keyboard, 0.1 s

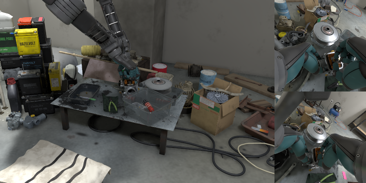R -32 543 1155, 0 100 1, 94 0 -33, 4, tips 18 33 106, 18 61 108, 7 44 74, -10 41 66. L -31 580 1193, -25 66 -71, -88 -46 -11, 17, tips 16 -24 125, 15 -67 125, 7 -45 63, -10 -43 56. Base. Camera 639, 1 46 89, 100 -2 0

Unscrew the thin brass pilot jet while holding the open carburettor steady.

R> x1 L> x15
